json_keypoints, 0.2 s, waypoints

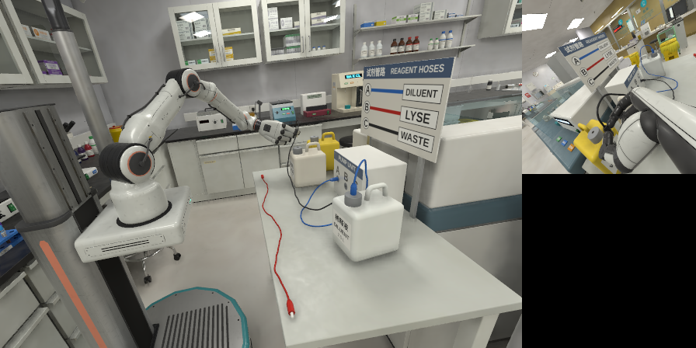R 727 422 212, 90 16 -42, 18 -98 0, 1, tips 24 50 155, 26 81 157, 9 64 89, -15 61 80, -31 59 73. Base. Camera 370 -725 495, 11 92 -38, 98 -17 -11
{"arm": {"points": [619.9, 402.9, 261.5, 725.6, 432.4, 211.7, 729.3, 411.7, 211.7], "thumb": [24.4, 49.9, 154.7], "index": [26.2, 80.9, 156.8], "middle": [9.5, 63.7, 89.1], "ring": [-14.7, 60.9, 79.7], "little": [-31.5, 59.1, 72.6]}, "base": [0.0, 0.0, 0.000]}

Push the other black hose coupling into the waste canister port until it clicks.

{"arm": {"points": [620.0, 402.2, 261.4, 725.8, 432.1, 212.2, 729.5, 412.1, 212.2], "thumb": [26.4, 60.9, 149.2], "index": [27.7, 70.4, 151.3], "middle": [9.5, 63.7, 89.0], "ring": [-14.9, 61.5, 78.9], "little": [-30.7, 59.6, 72.1]}, "base": [0.1, 0.1, 0.000]}
